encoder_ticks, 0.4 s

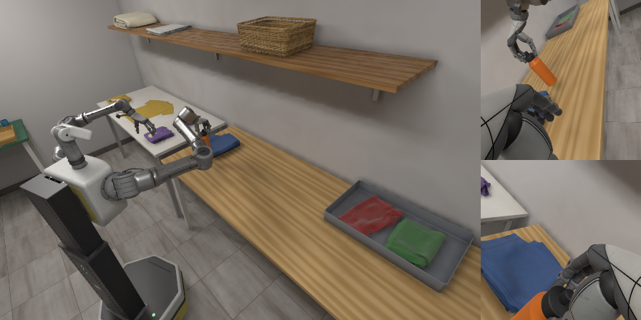R joints 73 45 -53 96 48 -87 64, 773 -161 271, 5 0 -100, 100 -9 5, 36, tips 15 27 133, 26 79 135, 7 79 135, -11 73 131. L joints 74 71 -56 102 115 -67 -29, 642 241 273, 0 0 -100, -26 96 0, 104, tips 9 10 133, 25 -112 135, 6 -113 135, -12 -114 131. Torso joints 692. Base. Camera -434 -1160 1131, 69 42 -58, 46 -88 -9
2874,2555,1444,3140,2594,1055,2778,36,15,27,133,26,79,135,7,79,135,-11,73,131,2894,2855,1415,3206,3351,1281,1720,104,9,10,133,25,-112,135,6,-113,135,-12,-114,131,692,0,0,2048

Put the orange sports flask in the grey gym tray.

2874,2559,1446,3138,2595,1056,2774,21,17,55,124,23,59,130,7,70,133,-11,74,131,2894,2855,1415,3206,3351,1281,1720,103,8,10,133,25,-112,135,6,-113,135,-12,-113,131,692,0,0,2048
